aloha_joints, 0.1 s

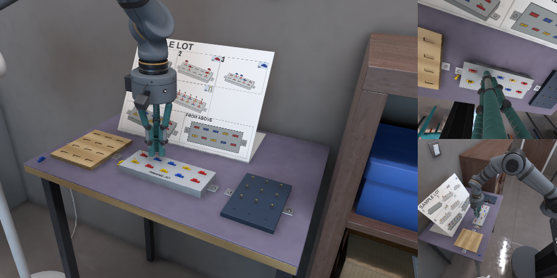R joints 8 -7 53 85 -13 49 -74, 649 -31 50, 0 0 -100, 87 -49 0, 13. Torso joints 773. Base. Camera 84 -426 441, 81 36 -46, 43 -90 4
[0.148, -0.131, 0.928, 1.478, -0.222, 0.854, -1.296, 0.10, 0.773, 0.000, 0.000, 0.000]

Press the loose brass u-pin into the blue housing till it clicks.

[0.142, -0.134, 0.925, 1.482, -0.222, 0.853, -1.287, 0.00, 0.773, 0.000, 0.000, 0.000]
